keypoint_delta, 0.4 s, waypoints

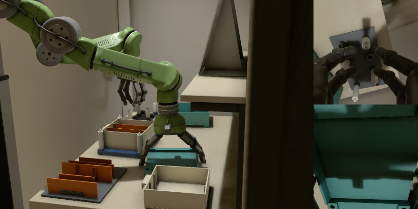R 37 435 1018, 6 100 -1, -100 6 7, 126, tips 19 -90 136, 18 90 136, -18 90 136, -18 -90 137. L -106 360 1452, 0 100 0, -82 0 57, 27, tips 19 22 146, 18 -21 146, -18 -21 146, -18 21 146. Base. Camera 447, -1 25 97, 100 2 0

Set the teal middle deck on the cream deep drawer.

R499502500501500499501501499t499504503i500498502m500497502r500504503 L500500501497501502504501496t500500500i500500500m500500500r500500500 B501500500
